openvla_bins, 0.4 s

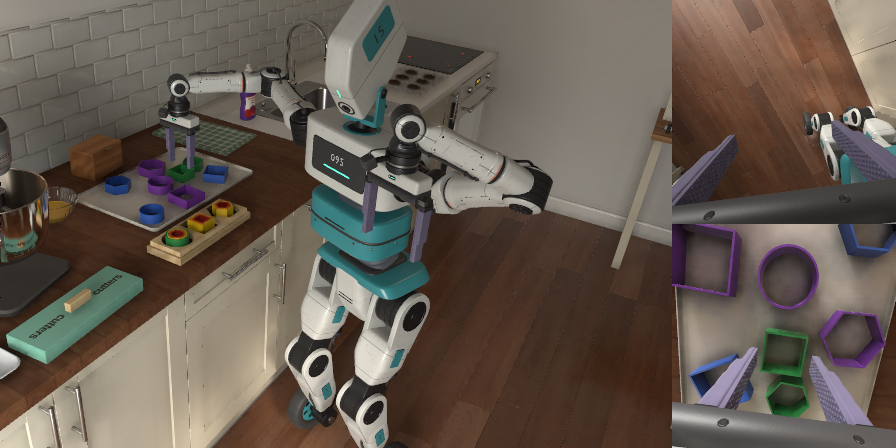R -512 -208 2200, -8 86 50, -85 -32 42, 72. L 114 34 1383, -8 86 50, -66 -42 62, 128. Base. Camera 1017, 8 -86 -50

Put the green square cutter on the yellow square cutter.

127 134 132 128 128 128 142 128 128 128 128 128 128 255 128 128 128
